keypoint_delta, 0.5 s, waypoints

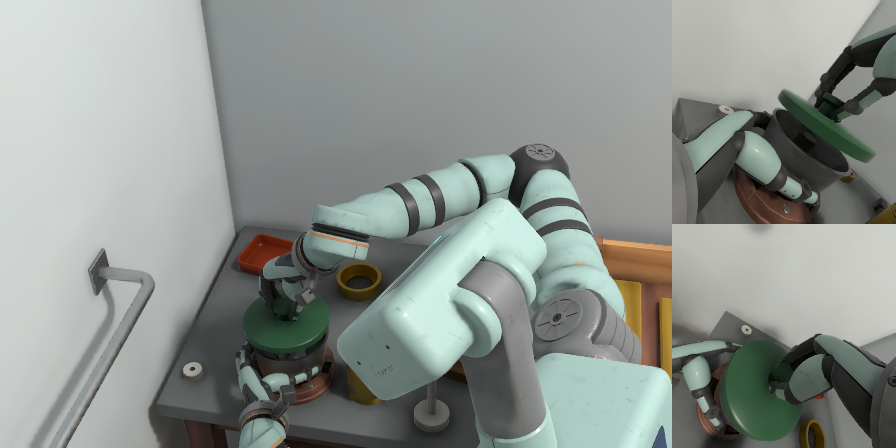R -120 948 1013, 0 100 0, -80 0 60, 14, tips 13 27 104, 17 54 105, 3 53 104. L -125 1025 999, 57 17 81, 82 0 -58, 81, tips 15 10 103, 19 -97 99, 5 -95 102. Base. Camera 1072, -3 62 79, 100 5 0

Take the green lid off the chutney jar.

R485491531488500509511500492t501509497i500491497m500497499 L501501501496501503503502498t495486502i498514505m499510502 B500500500
